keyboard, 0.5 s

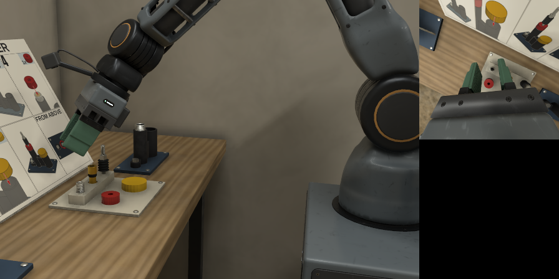R -219 205 743, -52 83 -22, -39 0 92, 34. Camera 318, 1 25 97, 100 -3 0

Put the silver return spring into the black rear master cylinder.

> f62 i1
